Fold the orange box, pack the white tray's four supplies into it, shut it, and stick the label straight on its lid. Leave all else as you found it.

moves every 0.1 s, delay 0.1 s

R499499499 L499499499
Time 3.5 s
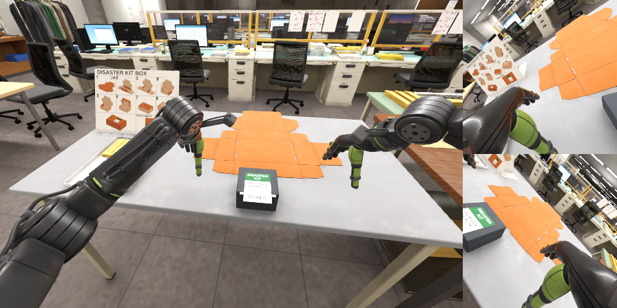C536 R577586346500600499481501598096t515488623i521606624m504606625r487607622l472604602e625526260 L476592364500600500520500402096t515512623i521394624m504394625r487393622l472396602e428574294 E488536

R499497499 L499497499
R500491499e500493500 L499491499e501492500
R500483499e500485500 L500484499e501484500
R499477499e500480500 L500477499e501479500
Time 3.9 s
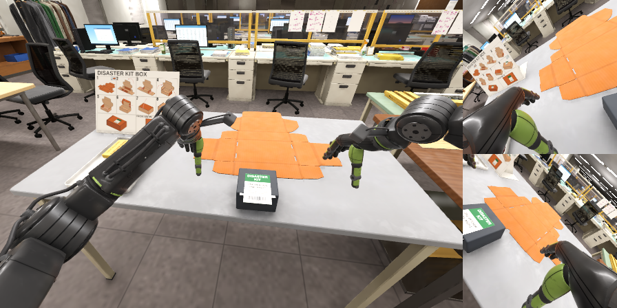C536 R577586346500600499481501598096t515488623i521606624m504606625r487607622l472604602e625526260 L476591364500600500520500402096t515512623i521394624m504394625r487393622l472396602e428573294 E488536

R499473499e500479499 L499473499e502477501
R499475499e500480499 L499475499e501478501
R499480498e500482500 L499480498e501481500
R499480498e500481500 L499480498e501481500
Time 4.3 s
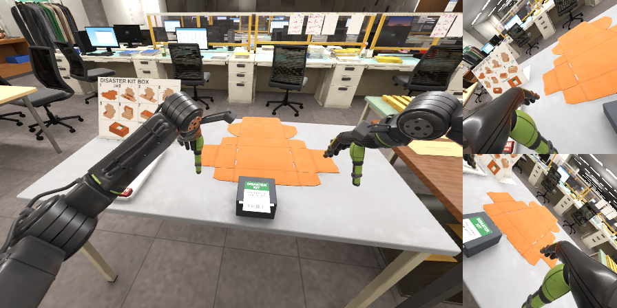C536 R577584346500600499481501598096t515488623i521606624m504606625r487607622l472604602e625527259 L476590364500600500519500402096t515512623i521394624m504394625r487393622l472396602e429573294 E488536

R499478499e500480500 L499479499e501480500
R499479499e500481501 L499480499e501480500
R499479499e500481501 L499480499e501480500
R499480499e500481500 L499480499e501480500
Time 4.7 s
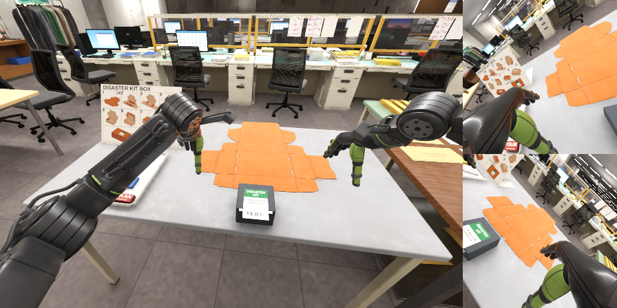C536 R577584346500600499481501598096t515488623i521606624m504606625r487607622l472604602e625526259 L476590364500600499520499402096t515512623i521394624m504394625r487393622l472396602e429573294 E488536

R499480499e500482500 L500480499e501481500
R499481498e501483500 L500481498e501482500
R499485498e501483501 L499485498e500484499
R500492499e501489501 L499492499e500490499
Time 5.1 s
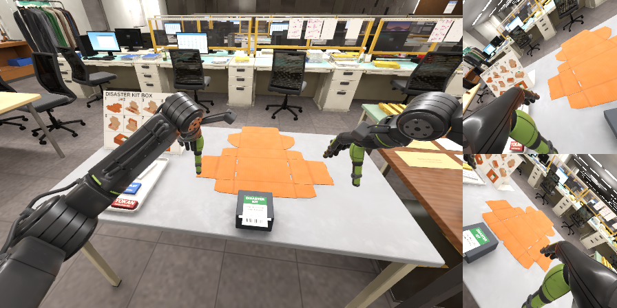C536 R577585345500600499481501598096t515488623i521606624m504606625r487607622l472604602e625526259 L476591364500600499519500402096t515512623i521394624m504394625r487393622l472396602e428573293 E488536

L499498499
hold
R499498498
hold
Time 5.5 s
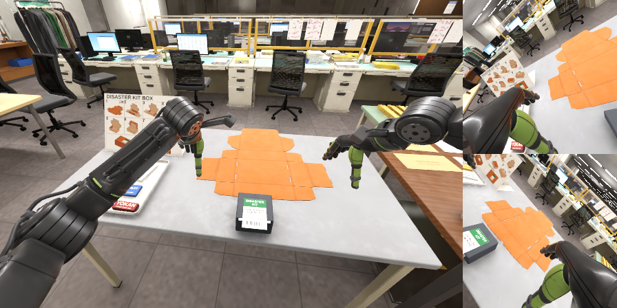C536 R577586345500600499481501598096t515488623i521606624m504606625r487607622l472604602e625526259 L476592364500600499520499402096t515512623i521394624m504394625r487393622l472396602e428574293 E488536

hold
E512500
E536501
E568502
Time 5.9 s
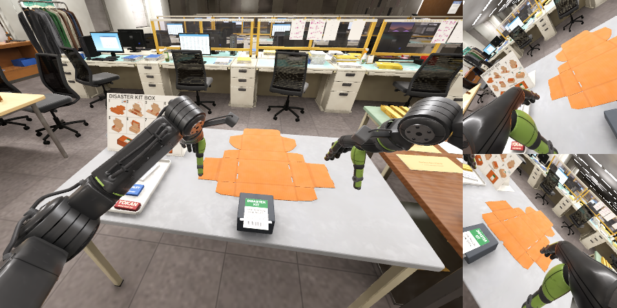C536 R583586342500600499486501599096t515488623i521606624m504606625r487607622l472604602e626526253 L483592365500600499515499401096t515512623i521394624m504394625r487393622l472396602e432574297 E491536

E600503
E626503
E642503
E648504
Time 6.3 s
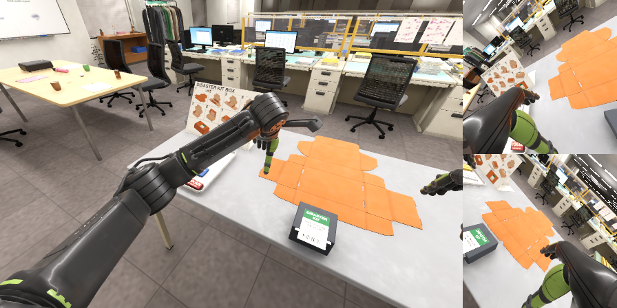C537 R628586290499600499534501594096t515488623i521606624m504606625r487607622l472604602e625526191 L551591358500600500466499406096t515512623i521394624m504394625r487393622l472396602e474573321 E519537

E642504
E624503
E597502
E562501
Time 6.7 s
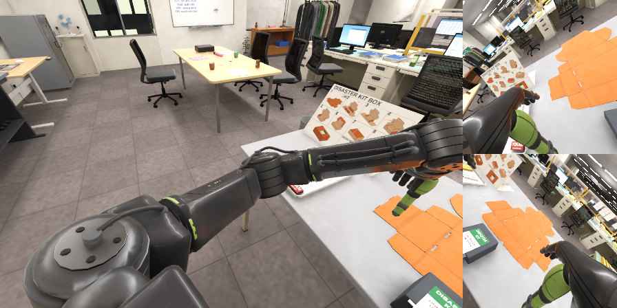C538 R644586212499600500579501561096t515488623i521606624m504606625r487607622l472604602e588526130 L615591310499600500421500438096t515512623i521394624m504394625r487393622l472396602e530573321 E552538

hold
hold
hold
hold
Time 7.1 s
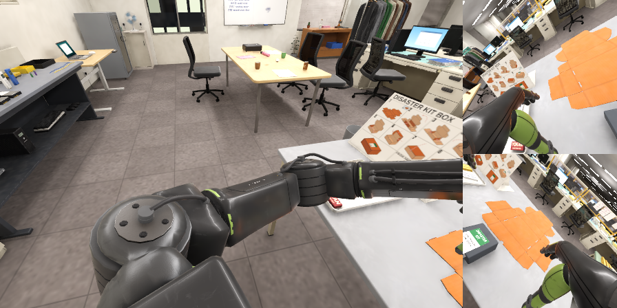C538 R641585196499600500585501552096t515488623i521606624m504606625r487607622l472604602e577526121 L624591297499600500415499448096t515512623i521394624m504394625r487393622l472396602e541573317 E558538

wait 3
R499499500
R499500498
R500502495502500499500
R501504494503499499500e499522490
R502506494503498499500e500529489
